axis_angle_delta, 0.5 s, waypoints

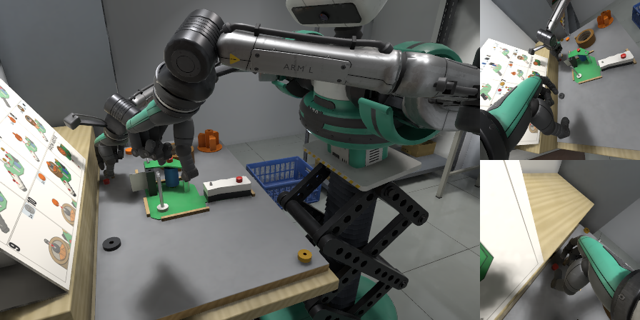R 656 -174 48, 16 4 -99, 25 -97 0, 14, tips 17 26 106, 17 68 107, 6 43 74, -10 40 66, -21 39 59. L 527 199 212, 1 -1 -100, -35 94 -1, 37, tips 15 -11 113, 15 -83 114, 7 -44 74, -10 -40 66, -21 -39 60. Base. Camera 587 643 440, -33 -84 -43, -93 36 -1

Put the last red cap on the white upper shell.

right position: -0.1 -0.1 -3.3; rotation: -0.83 -0.18 0.52 0.6; gripper: 1.4; thumb: 0.0 0.0 0.0; index: 0.0 0.0 0.0; middle: 0.0 0.0 -0.1; ring: 0.0 0.0 0.0; little: 0.0 0.0 0.0
left position: -0.1 0.0 0.0; rotation: -0.05 0.27 0.96 0.1; gripper: 3.7; thumb: -0.1 0.0 0.0; index: 0.0 0.0 0.0; middle: 0.0 0.0 0.0; ring: 0.0 0.0 0.0; little: 0.1 0.0 0.0
base: 0.0 0.0 0.0
